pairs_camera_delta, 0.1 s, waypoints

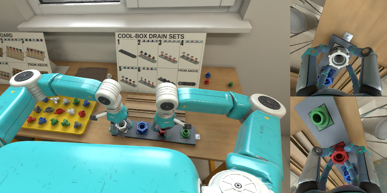R 79 134 638, 6 62 78, -98 19 -7, 33, tips 0 -21 122, 27 0 123, 0 25 122, -23 0 122. L -104 121 665, 8 63 77, -90 -30 33, 64, tips 0 39 123, 39 0 123, 0 -39 123, -38 0 123. Base. Camera 630, -8 -62 -78

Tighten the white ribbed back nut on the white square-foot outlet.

R: rotation rx=+0.1 ry=-0.1 rz=+0.0 grip=-15 thumb thumb_x=+0 thumb_y=+9 thumb_z=-5 index index_x=-20 index_y=+2 index_z=-8 middle middle_x=+2 middle_y=-18 middle_z=-8 ring ring_x=+17 ring_y=+3 ring_z=-7 | L: position x=-1 y=+0 z=+1 rotation rx=-0.2 ry=-0.3 rz=-0.2 grip=+1 thumb thumb_x=+0 thumb_y=+0 thumb_z=+0 index index_x=+0 index_y=+0 index_z=+0 middle middle_x=+0 middle_y=+0 middle_z=+0 ring ring_x=-1 ring_y=+0 ring_z=-1 | base forward=+0 left=+0 turn_left=-0.1
